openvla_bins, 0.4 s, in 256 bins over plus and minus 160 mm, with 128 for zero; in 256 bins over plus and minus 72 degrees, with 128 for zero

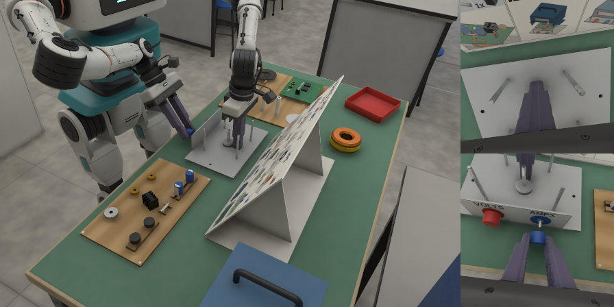R -127 -64 1077, 47 81 35, -46 56 -69, 24. L 22 -27 1064, -5 76 65, -47 56 -69, 0. Base. Camera 686, 5 -76 -65

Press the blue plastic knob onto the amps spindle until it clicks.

129 129 128 128 128 128 0 128 128 128 128 128 128 0 128 128 128
